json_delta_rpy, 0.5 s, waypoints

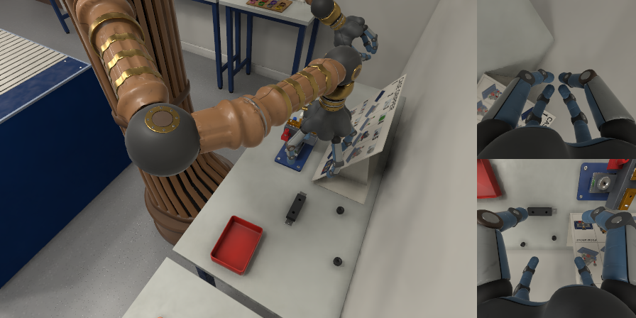R 636 -148 228, 5 0 -100, 75 66 4, 141, tips 0 -84 179, 77 0 179, 0 77 179, -76 0 179. L 674 459 238, 75 27 -60, -10 95 29, 19, tips 0 19 179, 20 0 179, 0 -19 179, -19 0 179. Base. Camera 654 -721 845, -27 57 -78, 90 43 0

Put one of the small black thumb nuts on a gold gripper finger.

{"right": {"position": {"x": 46.5, "y": -72.6, "z": -40.6}, "rotation": {"roll": -0.5, "pitch": -2.6, "yaw": -0.1}, "grip": 0.53, "thumb": {"thumb_x": 0.0, "thumb_y": 18.0, "thumb_z": 0.0}, "index": {"index_x": -21.8, "index_y": 0.0, "index_z": 0.0}, "middle": {"middle_x": 0.0, "middle_y": -22.1, "middle_z": 0.0}, "ring": {"ring_x": 22.6, "ring_y": 0.0, "ring_z": 0.0}}, "left": {"position": {"x": 0.0, "y": -0.1, "z": 0.0}, "thumb": {"thumb_x": 0.0, "thumb_y": 0.8, "thumb_z": -0.1}, "index": {"index_x": -0.3, "index_y": 0.9, "index_z": 0.0}, "middle": {"middle_x": 0.0, "middle_y": -0.4, "middle_z": 0.2}, "ring": {"ring_x": -0.1, "ring_y": 0.0, "ring_z": 0.0}}, "base": {"forward": -0.1, "left": 0.0, "turn_left": 0.0}}
